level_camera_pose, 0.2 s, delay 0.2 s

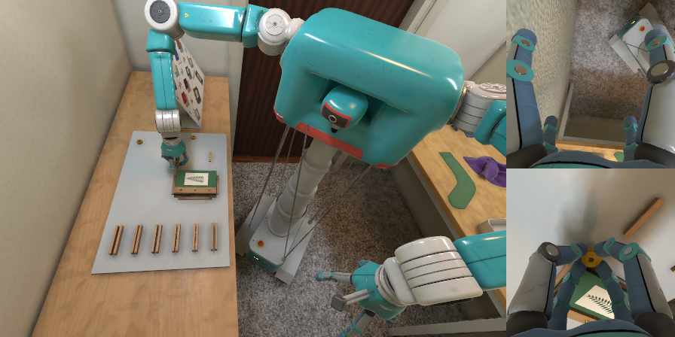R -196 746 560, -1 100 0, 100 1 -7, 17, tips 0 -14 123, 15 0 123, 0 16 123, -16 0 123. L 268 495 75, 0 100 0, -87 0 49, 126, tips 0 73 123, 73 0 123, 0 -73 123, -73 0 123. Base. Camera 793, 11 79 60, 99 -13 0
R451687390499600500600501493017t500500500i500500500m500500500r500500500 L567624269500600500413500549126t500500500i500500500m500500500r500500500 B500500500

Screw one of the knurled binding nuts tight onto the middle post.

R459679379499600499582501558002t500511494i484500491m500484492r515500492
